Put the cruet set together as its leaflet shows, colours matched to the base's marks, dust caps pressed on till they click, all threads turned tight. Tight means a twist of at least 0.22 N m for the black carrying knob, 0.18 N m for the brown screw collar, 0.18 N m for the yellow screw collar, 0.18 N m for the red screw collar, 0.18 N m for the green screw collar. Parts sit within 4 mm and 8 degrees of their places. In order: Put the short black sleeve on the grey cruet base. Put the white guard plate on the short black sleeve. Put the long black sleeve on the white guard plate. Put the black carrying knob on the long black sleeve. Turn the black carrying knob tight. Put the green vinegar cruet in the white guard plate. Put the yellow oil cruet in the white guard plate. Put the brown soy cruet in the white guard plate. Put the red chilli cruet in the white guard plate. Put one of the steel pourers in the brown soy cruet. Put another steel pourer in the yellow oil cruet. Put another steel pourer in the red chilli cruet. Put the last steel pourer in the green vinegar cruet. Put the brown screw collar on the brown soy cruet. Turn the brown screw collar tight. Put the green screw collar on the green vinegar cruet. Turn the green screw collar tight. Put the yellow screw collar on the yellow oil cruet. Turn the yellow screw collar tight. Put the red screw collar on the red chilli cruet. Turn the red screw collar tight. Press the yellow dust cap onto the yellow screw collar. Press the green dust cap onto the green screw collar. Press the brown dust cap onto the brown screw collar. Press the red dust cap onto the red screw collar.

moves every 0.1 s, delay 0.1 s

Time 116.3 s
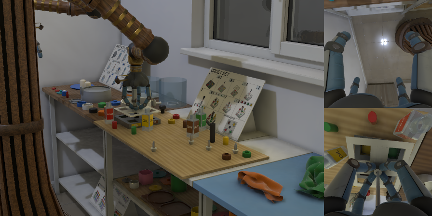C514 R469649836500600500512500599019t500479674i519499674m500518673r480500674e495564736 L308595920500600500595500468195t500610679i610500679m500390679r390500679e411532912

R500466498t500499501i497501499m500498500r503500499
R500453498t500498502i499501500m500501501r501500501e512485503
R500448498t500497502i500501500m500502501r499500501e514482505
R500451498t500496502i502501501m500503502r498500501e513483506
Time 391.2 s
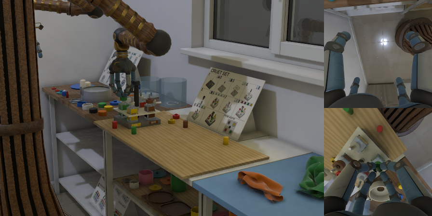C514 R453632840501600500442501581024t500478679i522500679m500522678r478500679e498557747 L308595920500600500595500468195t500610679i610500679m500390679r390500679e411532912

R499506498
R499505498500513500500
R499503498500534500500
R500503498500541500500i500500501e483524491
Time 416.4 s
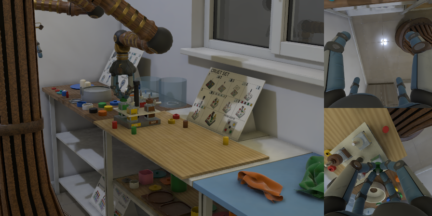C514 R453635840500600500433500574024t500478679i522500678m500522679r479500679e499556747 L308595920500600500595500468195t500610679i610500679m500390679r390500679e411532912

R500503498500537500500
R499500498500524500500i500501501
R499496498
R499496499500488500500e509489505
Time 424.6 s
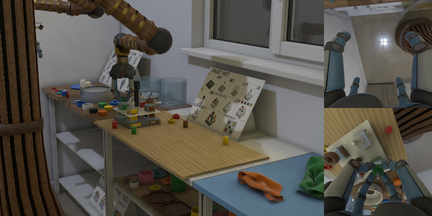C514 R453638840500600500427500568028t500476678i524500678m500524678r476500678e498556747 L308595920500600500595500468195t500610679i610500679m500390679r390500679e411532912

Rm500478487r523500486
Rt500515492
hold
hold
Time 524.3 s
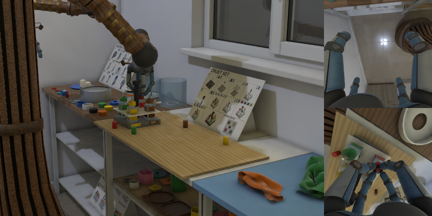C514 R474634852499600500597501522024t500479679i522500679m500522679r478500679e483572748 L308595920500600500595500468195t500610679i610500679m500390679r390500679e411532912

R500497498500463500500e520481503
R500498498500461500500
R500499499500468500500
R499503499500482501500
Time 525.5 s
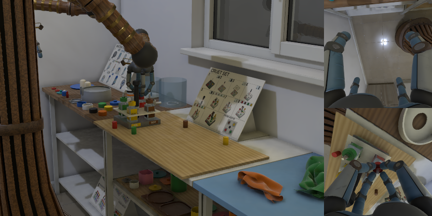C514 R474634852499600500598501522024t500478679i522500679m500522679r478500679e483572748 L308595920500600500595500468195t500610679i610500679m500390679r390500679e411532912

R500497499500463500500e521480503
R500498498500461500500
R500499498500468500500
R499503499500482501500
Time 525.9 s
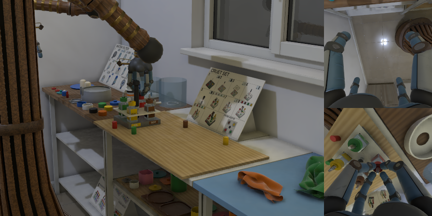C514 R474634852501600500579500561024t500478679i522500679m500522679r478500679e490566749 L308595920500600500595500468195t500610679i610500679m500390679r390500679e411532912

R500506499500498501500
R499505498500520500500e492508500
R500503498500538500500i501499500e485515499
R500503498500540500500i501500500
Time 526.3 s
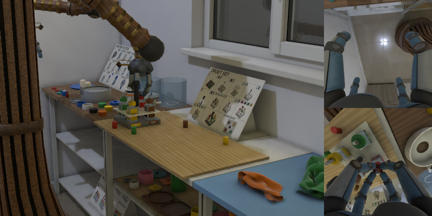C514 R474635852500600500577500564024t500478679i521500679m500522679r478501679e490565749 L308595920500600500595500468195t500610679i610500679m500390679r390500679e411532912

R500502498500533499500
R499499498500520499500r501499500
R499495499500504500500t500501500i501503501
R500495499500482500500i501503501r501499500e512488503
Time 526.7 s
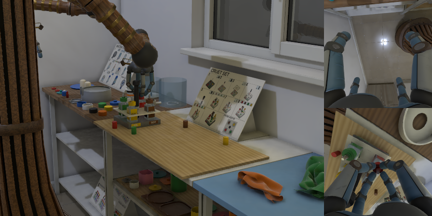C514 R474635852500600500597500523025t500478679i522498678m501522679r478501679e483572748 L308595920500600500595500468195t500610679i610500679m500390679r390500679e411532912

R500497498500464499500i500501500e520481503
R500499498500461500500i499500500
R500500499500468501500
R500503499500482500500
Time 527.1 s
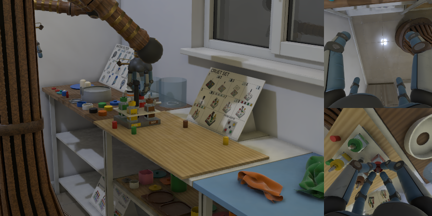C514 R474634852500600500579500561024t500479679i522501679m500522679r479500679e489566749 L308595920500600500595500468195t500610679i610500679m500390679r390500679e411532912

R500506498500497500500
R499504498500519500500t500499500e492508500
R499504498500538500500i501499500e485515499
R500504498500541500500e482517500
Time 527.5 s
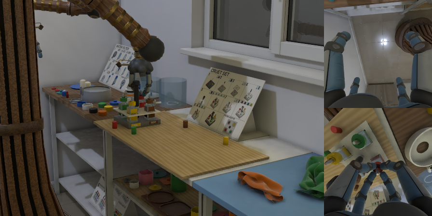C514 R474635852500600500577500564023t500479678i521500679m500522679r479500679e490566749 L308595920500600500595500468195t500610679i610500679m500390679r390500679e411532912

R500503498500534500500r499498500e484514500
R499499499500520500500
R499495499t500500501i500503501
Ri500503501r500498500
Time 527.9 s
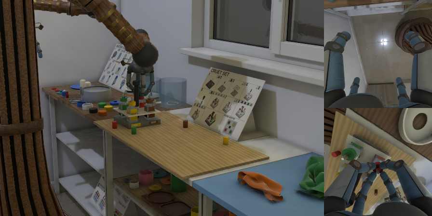C514 R474635852500600500597501523025t500478679i522498678m501522679r478501679e484571748 L308595920500600500595500468195t500610679i610500679m500390679r390500679e411532912

Ri500501500r501500500
hold
Rr500501500
R500499498500497500500t500498499i502499500m500502500r498500500
R500499499500480500500t500492499i508499500m500508500r492500500
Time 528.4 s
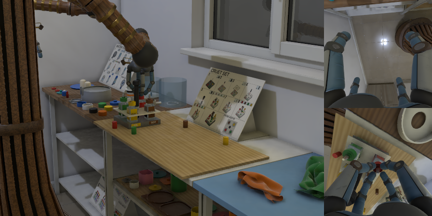C514 R474634852500600500598500521024t500478679i522501679m500522679r478500679e484571748 L308595920500600500595500468195t500610679i610500679m500390679r390500679e411532912

R500499499500463500500t500490500i509499500m500510500r490500500e518483503
R500499498500461500500i508500500
R500499498500468500500t500497500
R499499499501482500500
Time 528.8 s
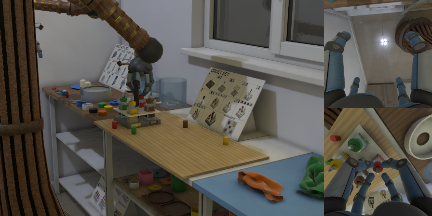C514 R474634852500600500583500556040t500470679i529500679m500529679r471500679e490566749 L308595920500600500595500468195t500610679i610500679m500390679r390500679e411532912

hold
R499503498
R500507498
R500508499500500500500e500498503
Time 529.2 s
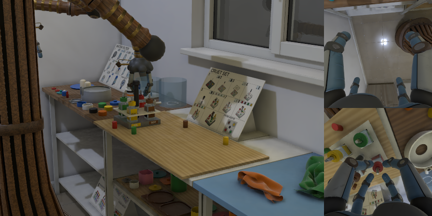C514 R474634852500600500568499573044t500469679i532500679m500532679r468500679e491564749 L308595920500600500595500468195t500610679i610500679m500390679r390500679e411532912

R500508499
R499506499
R499503498
R500500498500500500500
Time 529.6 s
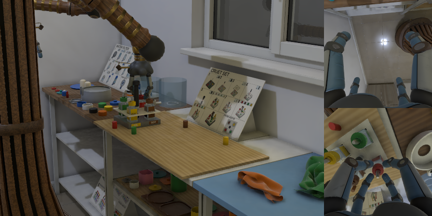C514 R474638852500600500568500573044t500469679i532500679m500532679r468500679e490565749 L308595920500600500595500468195t500610679i610500679m500390679r390500679e411532912

hold
hold
Rt500502500i498500500m500497500r503500500
Rt500505500i495500500m500495500r505500500
Rm500495500
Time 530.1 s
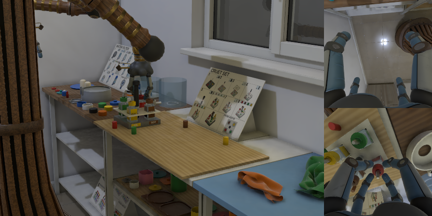C514 R474638852500600500568500573043t500469679i532500679m500532679r469500679e490565749 L308595920500600500595500468195t500610679i610500679m500390679r390500679e411532912

Rt500505500i495500500m500495500r505500500
Rt500502500i498500500m500498500r502500500
Rt500505498i492500497m500492497r508500497
Rt500510495i485500492m500485492r515500492
Ri485500492m500485492
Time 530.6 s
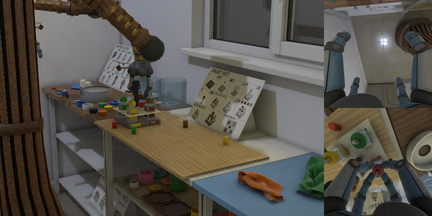C514 R474638852500600500568500573032t500474679i526500679m500526679r475500679e490565749 L308595920500600500595500468195t500610679i610500679m500390679r390500679e411532912

R499499499t500511494i484500491m500484491r516500491
Rt500512494i483500491m500483491r516500491
Rt500513493i481500490m500481490r519500490
Rt500515492i478500488m500479488r521500488
Rt500516491i477500487m500477487r522500487
R500499499
R500499499500501500500
R500499498500508500500
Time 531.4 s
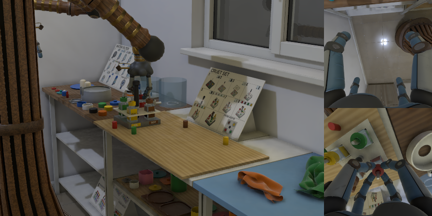C514 R474639852500600500568500573028t500476678i524500678m500524678r477500677e490565749 L308595920500600500595500468195t500610679i610500679m500390679r390500679e411532912

R500499498500515500500
R500499498500517500500
R499499499500517500500i477501487m498477487r521498488
R499499499501518500500e494506501
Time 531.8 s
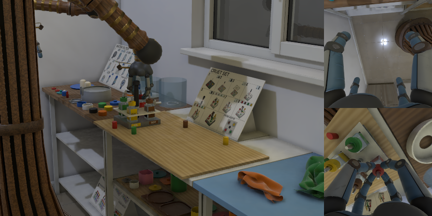C514 R474639852500600500582501557028t500476678i525498678m502524678r477501677e488567749 L308595920500600500595500468195t500610679i610500679m500390679r390500679e411532912

R499499498501518499500i476503486m496477487r520496488
R500499498500518499500
R500499499500517500500i476505486m494477487r520494489
R499500499500511500500
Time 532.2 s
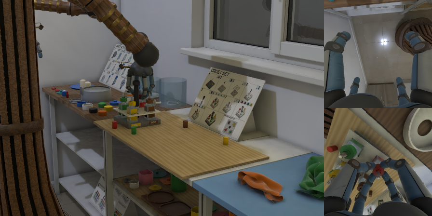C514 R474639852500600500594500534028t500476678i526496678m505524678r478503677e485571748 L308595920500600500595500468195t500610679i610500679m500390679r390500679e411532912

Ri476508486m491477487r519492489
R500499499
Ri476510486m490477487r519490489
hold
Rt501516491i476511486m489477487r519489489
Rt500508496i487504494m496488494r510496495
Rt500499500i500499500m501500500r501500500
Ri501500500m500501500r499500500
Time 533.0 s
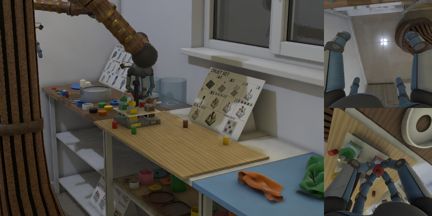C514 R474639852500600500596500529029t500476678i525496678m504524678r478503677e483572748 L308595920500600500595500468195t500610679i610500679m500390679r390500679e411532912

R500500499500502500500t500499500i502500500m500502500r499500500
Rt500499500i502501500m499502500r498499500
Rt500498500i503501500m499503500r498499500
R499499498t500495500i505503500m498505500r494497500
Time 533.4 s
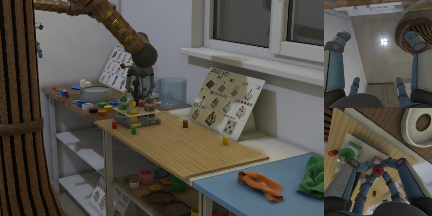C514 R474639852500600500596500528033t500473678i528495678m505526678r475504677e483572748 L308595920500600500595500468195t500610679i610500679m500390679r390500679e411532912

Rt500494500m497505501r493497501
Rt500496500i503503501m496504501
hold
Rr498499501
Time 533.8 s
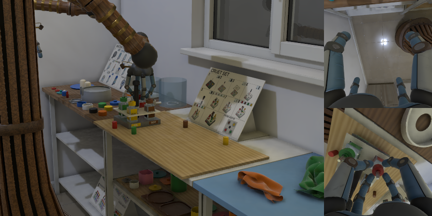C514 R474639852500600500596500528044t500467678i532498678m502531679r469501678e483572748 L308595920500600500595500468195t500610679i610500679m500390679r390500679e411532912

Ri500501500m499501500
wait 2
R500495499
R500487499
R500474499e509491504
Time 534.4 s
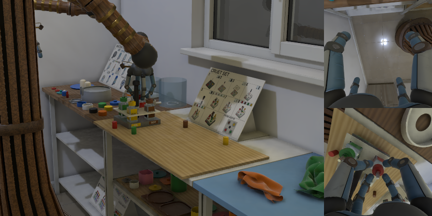C514 R474638852500600500596500528046t500467678i533500679m500532679r467500679e483572748 L308595920500600500595500468195t500610679i610500679m500390679r390500679e411532912

R500459498e513487505
R502453496e513486505
R505456493e515485503
R509463489e524477498
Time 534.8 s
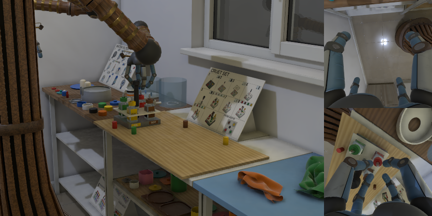C514 R475625852500600500596500528046t500467678i533500679m500532679r467500679e488567749 L308595920500600500595500468195t500610679i610500679m500390679r390500679e411532912

R514470484500499500500e532469491
R518478479e533466484
R522487474e529470478
R527495469499500501500e519482472
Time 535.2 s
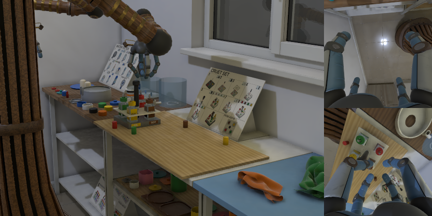C514 R480609846501600501596499528046t500467678i533500679m500532679r467500679e500556744 L308595920500600500595500468195t500610679i610500679m500390679r390500679e411532912

R531502465e509494466
R534508463500499501500e504500462
R535513461e502501461
R535515460e500501462
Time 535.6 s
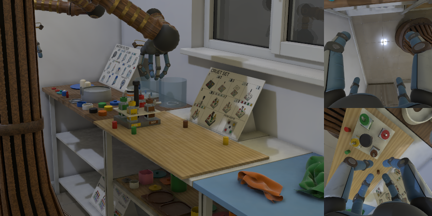C514 R492609833501600501596499529046t500467678i533500679m500532679r467500679e505552728 L308595920500600500595500468195t500610679i610500679m500390679r390500679e411532912

R535516461e499500464
R535516461499499500500e498499466
R535516461e497498467
R536516461e496497469
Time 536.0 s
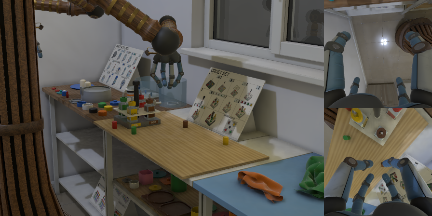C514 R510617814500600500595500530046t500467678i533500679m500532679r467500679e504552710 L308595920500600500595500468195t500610679i610500679m500390679r390500679e411532912

R535516461e496497471
R535516461e495497473
R535516461500499500500e495497475
R535515462e491502478
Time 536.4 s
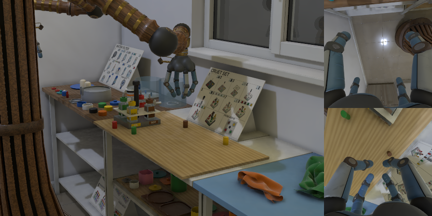C514 R525625798500600500595500531046t500467678i533500679m500532679r467500679e502551696 L308595920500600500595500468195t500610679i610500679m500390679r390500679e411532912

R535516462
R535516462
R535516461500499499500
R535516462e498496487
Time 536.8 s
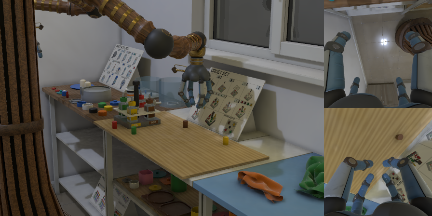C514 R541632781499600500595501532046t500467678i533500679m500532679r467500679e498552686 L308595920500600500595500468195t500610679i610500679m500390679r390500679e411532912

R534516462e500494490
R534516462e500495493
R534518462e500497496
R532519464500499499500e502498500
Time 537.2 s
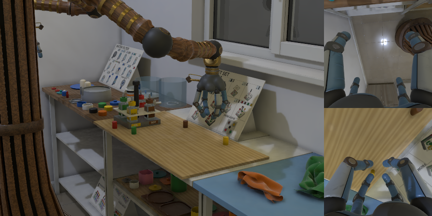C514 R557640764499600500595501533046t500467678i533500679m500532679r467500679e497550681 L308595920500600500595500468195t500610679i610500679m500390679r390500679e411532912

R529521468e502500503
R520520477
R509518489
R502512498
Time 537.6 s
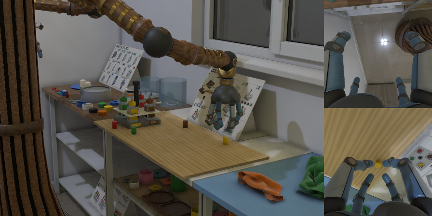C514 R570649750499600500594501533046t500467678i533500679m500532679r467500679e497550681 L308595920500600500595500468195t500610679i610500679m500390679r390500679e411532912

R499506500
R498502500
hold
hold
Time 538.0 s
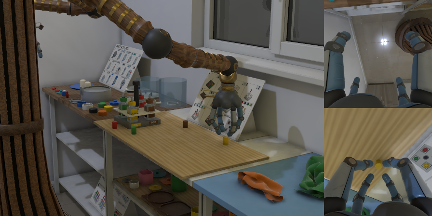C514 R571653750500600500594500533046t500467678i533500679m500532679r467500679e497551682 L308595920500600500595500468195t500610679i610500679m500390679r390500679e411532912

hold
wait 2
R498499501
hold
hold
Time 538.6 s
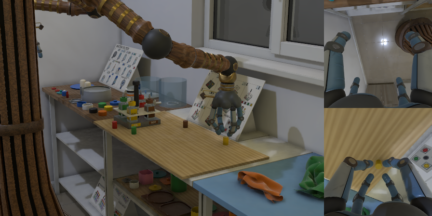C514 R570653750500600500594500533046t500467678i533500679m500532679r467500679e497552682 L308595920500600500595500468195t500610679i610500679m500390679r390500679e411532912

hold
R500507500t500504501i496500500m500496500r504500500
R500515500
R499519500t500501500i499500500m500499500r501500500
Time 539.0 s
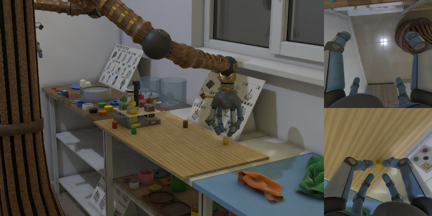C514 R571654750500600500594500533045t500468679i532500679m500532679r468500679e497552683 L308595920500600500595500468195t500610679i610500679m500390679r390500679e411532912

R499518500t500505498i492500497m500492497r508500497
R499512500t500501500i499500500m500499500r501500500
R499505499e503499506
hold
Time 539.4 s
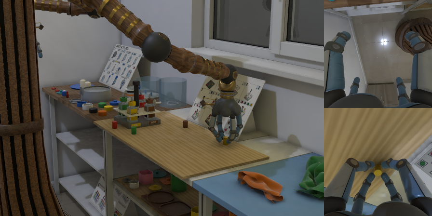C514 R570662751500600500594500533034t500473678i526500678m500526677r474500678e496555687 L308595920500600500595500468195t500610679i610500679m500390679r390500679e411532912

hold
hold
Rt500505500i495500500m500496500r505500500
hold
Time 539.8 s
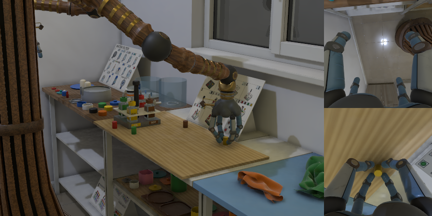C514 R571663750500600500594500533037t500472679i528500679m500528679r472500679e496554687 L308595920500600500595500468195t500610679i610500679m500390679r390500679e411532912

Rt500506500i495500500m500495500r505500500
Rt500505500i495500500m500495500r505500500
Rt500504500i495500500m500495500r505500500
Rt500502499i497500499m500497499r503500499
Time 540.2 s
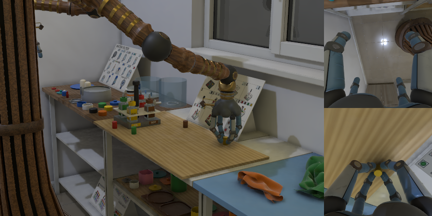C514 R571663750500600500594500533024t500479679i522500679m500523679r478500679e496554687 L308595920500600500595500468195t500610679i610500679m500390679r390500679e411532912

Rt500506497i492500496m500492496r508500496
Rt500509496i488500494m500488494r512500494
Rt500509496i488500494r512500494
Rt500508496m500489494r512499494
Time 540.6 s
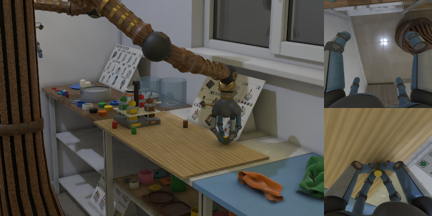C514 R571663750500600500594500533019t500481678i519500678m500520678r481501678e496554687 L308595920500600500595500468195t500610679i610500679m500390679r390500679e411532912

Rr511499494
Rt500507496i490501495m499490495r510499495
Rt500506497i491501496m499491496r509499496
Rm499492496
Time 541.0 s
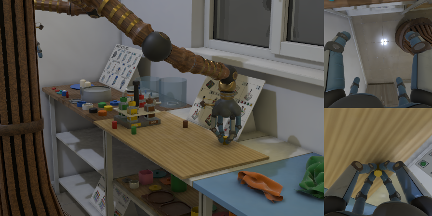C514 R571663750500600500594500533019t500482678i519500678m500520678r481501678e496554687 L308595920500600500595500468195t500610679i610500679m500390679r390500679e411532912

R499495500
R498489500i492500496
R492483504t500505497m499493496r508499496
R480479511500499500500i493500496r507499496
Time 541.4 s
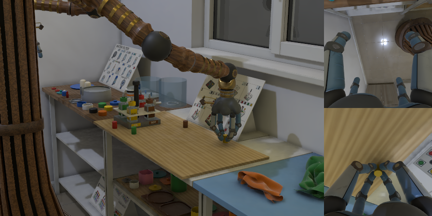C514 R570659751500600500594500533019t500481678i519500678m500520678r481500678e496554686 L308595920500600500595500468195t500610679i610500679m500390679r390500679e411532912

R469477518500498500500m499494497e497498490
R462478524500498500500i493501496m500493497r508499496e497500492
R458480526500498501500t500507496i490501494m500490495r511499494e497502496
R457482527500498501500t500508496i489501494m500489494r512499494
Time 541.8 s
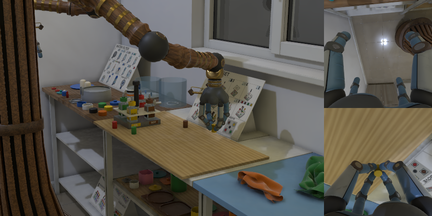C514 R556650760501600501593499536019t500481678i519500678m500520678r480500678e494554680 L308595920500600500595500468195t500610679i610500679m500390679r390500679e411532912

R457482527500498501500i489500494
R456483527499498501500
R456484527499498501500e501503507
R457484527500498501500m499489495e502503509
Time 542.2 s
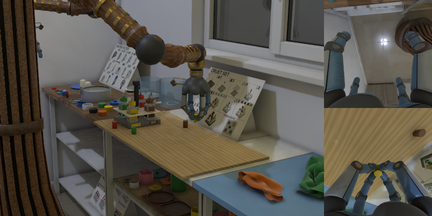C514 R540643771501600500592499538019t500482678i519500678m500520678r481500678e491556679 L308595920500600500595500468195t500610679i610500679m500390679r390500679e411532912

R457483527500498501500e502505511
R456483527500498501500e502506514
R457483527500498501500e503506516
R458483527500497501500e503506519
